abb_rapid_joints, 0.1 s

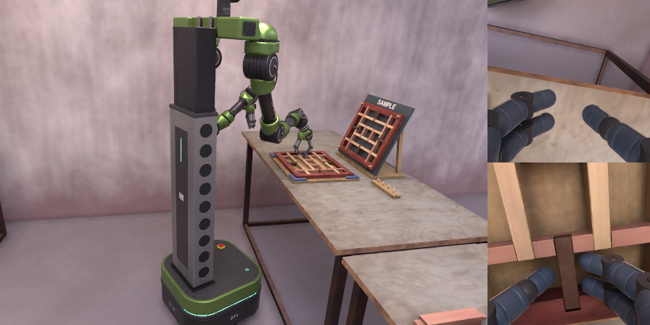R joints -26 24 77 -29 -77 -128, 610 -18 23, -5 1 -100, -90 43 5, 22, tips 0 -22 146, 12 17 146, -12 18 146. L joints -2 -4 132 -41 -103 -121, 440 286 144, 14 3 -99, 28 96 6, 23, tips 0 21 145, 12 -20 147, -12 -19 146. Torso joints 626. Base. Camera -869 -1398 677, 57 75 -34, 81 -59 5
T_ROB_R: MoveAbsJ [-25.9,23.6,76.6,-29.3,-77.1,-128.0], vmax, fine, tool0;
T_ROB_R: g_MoveTo 22.3;
T_ROB_R: Set_thumb [0.0,-21.9,145.5];
T_ROB_R: Set_index [11.5,17.1,146.1];
T_ROB_R: Set_middle [-11.5,18.1,145.9];
T_ROB_L: MoveAbsJ [-1.6,-3.6,132.0,-41.4,-103.2,-121.3], vmax, fine, tool0;
T_ROB_L: g_MoveTo 23.1;
T_ROB_L: Set_thumb [0.0,20.7,145.3];
T_ROB_L: Set_index [11.5,-19.7,146.8];
T_ROB_L: Set_middle [-11.5,-19.4,146.4];
Set_torso [625.8];
Set_base [0.0,0.0,0.0];

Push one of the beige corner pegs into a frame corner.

T_ROB_R: MoveAbsJ [-24.5,23.5,81.3,-28.9,-81.2,-130.3], vmax, fine, tool0;
T_ROB_R: g_MoveTo 22.0;
T_ROB_R: Set_thumb [0.0,-20.9,145.5];
T_ROB_R: Set_index [11.5,17.7,146.4];
T_ROB_R: Set_middle [-11.5,18.4,146.0];
T_ROB_L: MoveAbsJ [-1.6,-3.7,132.0,-41.4,-103.3,-121.3], vmax, fine, tool0;
T_ROB_L: Set_thumb [0.0,21.1,145.7];
T_ROB_L: Set_index [11.5,-18.9,146.8];
T_ROB_L: Set_middle [-11.5,-19.1,146.4];
Set_base [-0.1,-0.1,0.0];
